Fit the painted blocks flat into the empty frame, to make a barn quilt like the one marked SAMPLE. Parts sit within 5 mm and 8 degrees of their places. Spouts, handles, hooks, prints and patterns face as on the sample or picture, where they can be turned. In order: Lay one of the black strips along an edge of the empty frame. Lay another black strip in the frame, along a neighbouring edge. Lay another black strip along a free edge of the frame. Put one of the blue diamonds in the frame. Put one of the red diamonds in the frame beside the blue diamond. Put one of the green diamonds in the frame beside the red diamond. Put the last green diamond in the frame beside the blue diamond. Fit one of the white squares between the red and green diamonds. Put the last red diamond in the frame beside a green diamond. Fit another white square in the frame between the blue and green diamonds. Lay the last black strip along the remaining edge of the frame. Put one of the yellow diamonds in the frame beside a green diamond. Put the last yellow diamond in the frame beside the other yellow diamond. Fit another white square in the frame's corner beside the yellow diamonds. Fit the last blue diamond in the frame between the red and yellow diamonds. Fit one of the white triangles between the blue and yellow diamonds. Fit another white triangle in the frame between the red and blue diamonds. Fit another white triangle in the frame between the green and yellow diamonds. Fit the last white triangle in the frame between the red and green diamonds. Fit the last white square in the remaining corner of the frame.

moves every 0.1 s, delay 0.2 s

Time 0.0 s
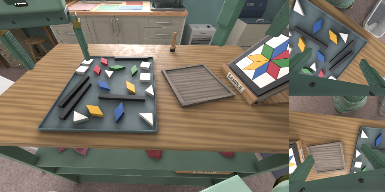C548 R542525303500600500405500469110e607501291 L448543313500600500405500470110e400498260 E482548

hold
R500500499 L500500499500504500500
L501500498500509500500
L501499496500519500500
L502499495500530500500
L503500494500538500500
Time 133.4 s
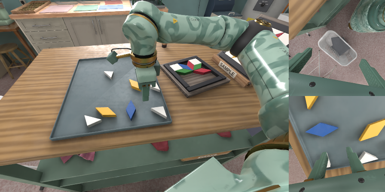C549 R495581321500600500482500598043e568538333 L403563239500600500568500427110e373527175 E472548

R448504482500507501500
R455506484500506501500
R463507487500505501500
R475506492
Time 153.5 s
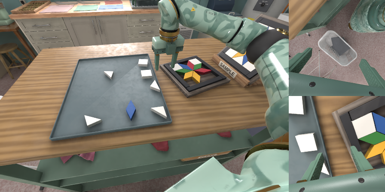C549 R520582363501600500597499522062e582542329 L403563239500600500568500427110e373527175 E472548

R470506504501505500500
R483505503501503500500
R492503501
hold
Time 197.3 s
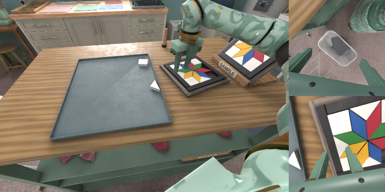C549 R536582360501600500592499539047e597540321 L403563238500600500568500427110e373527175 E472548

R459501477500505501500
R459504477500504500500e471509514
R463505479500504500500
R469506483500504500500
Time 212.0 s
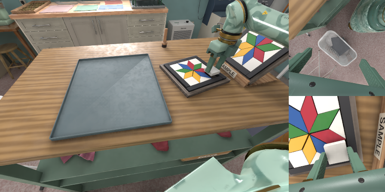C549 R574584362500600500591500540046e615540303 L403563238500600500568500427110e373527175 E472548

hold
R501500500
hold
R500501500
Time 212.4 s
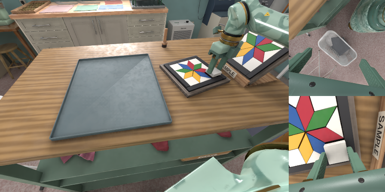C549 R575585362500600500591500541046e616540303 L403563238500600500568500427110e373527175 E472548

R500502500
R500503500
R500503500
R500504500
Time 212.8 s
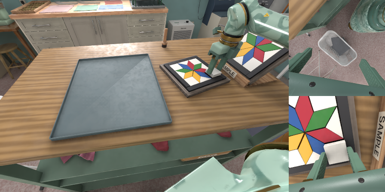C549 R575586362500600500591500541046e616540303 L403563238500600500568500427110e373527175 E472548

R500505500
R500505500
R500505500
R500504499
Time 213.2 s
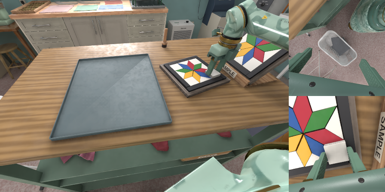C549 R575588362500600500591500541046e616540303 L403563238500600500568500427110e373527175 E472548

hold
hold
hold
hold
R500500500500500500510
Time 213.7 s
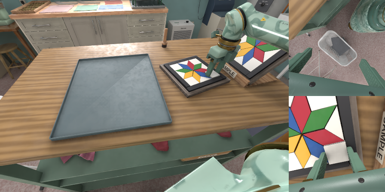C549 R575589362500600500591500541046e616541302 L403563238500600500568500427110e373527175 E472548

R500500500500500500506
hold
hold
R500491500
R500476500
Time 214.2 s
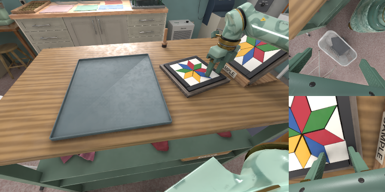C549 R575589362500600500591500541052e616541302 L403563238500600500568500427110e373527176 E472548

R496466500
R490463499
R479465498500500500518
R466468497
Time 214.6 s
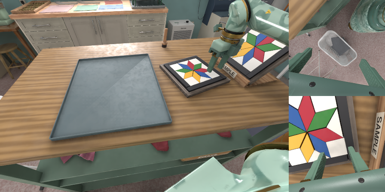C549 R574581362500600500591500541052e615540303 L403563238500600500568500427110e373527175 E472548

R456473496
R451479496
R450486496e472490525
R450490496e471488523
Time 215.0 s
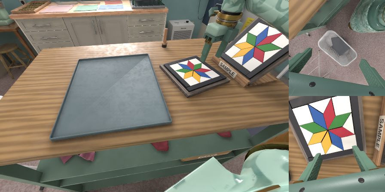C549 R562568361500600501591500541070e609537311 L403563238500600500568500427110e373527175 E472548

R450493496e471490521
R450497496e469491520
R450499496
R450499496
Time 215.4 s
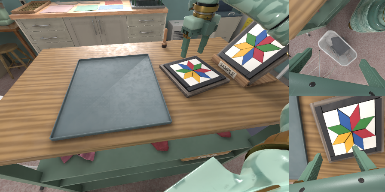C549 R541563360500600500591500541070e597533321 L403563239500600500568500427110e373527176 E472548

R451500495
R450500496
R450500496
R450500495
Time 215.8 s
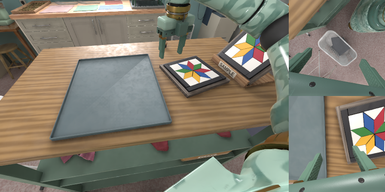C549 R520563358500600500591500541070e582532328 L403563239500600500568500427110e373527176 E472548

R453499495
R458499496e464494505
R468499497
R479499498
